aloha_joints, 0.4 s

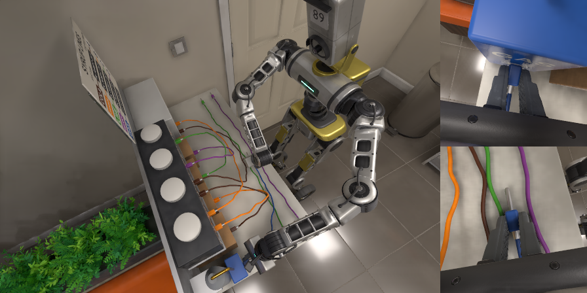R joints 87 -14 -117 68 -85 94 -4, 386 17 870, -3 -50 -87, -100 8 -1, 15. L joints 88 45 -112 55 98 -40 9, 648 403 907, 50 -1 -87, -2 -100 0, 15. Torso joints 445. Base. Camera 660 432 1821, -15 -50 -85, -88 47 -12
[1.533, 0.792, -1.960, 0.957, 1.711, -0.697, 0.157, 0.13, 1.511, -0.243, -2.044, 1.184, -1.490, 1.648, -0.065, 0.13, 0.445, 0.000, 0.000, 0.000]

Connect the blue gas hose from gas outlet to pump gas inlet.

[1.526, 0.797, -1.954, 0.958, 1.711, -0.676, 0.154, 0.24, 1.506, -0.245, -2.043, 1.173, -1.485, 1.651, -0.077, 0.26, 0.445, 0.000, 0.000, 0.000]
